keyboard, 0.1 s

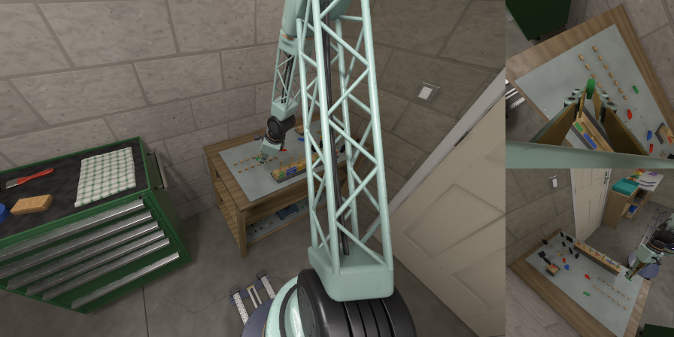R 54 705 800, -18 90 39, 27 -33 90, 19. Base. Camera 860, 0 70 72, 100 0 0

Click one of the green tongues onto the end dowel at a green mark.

> d7 r9 s1 i2 e1 j3 x19
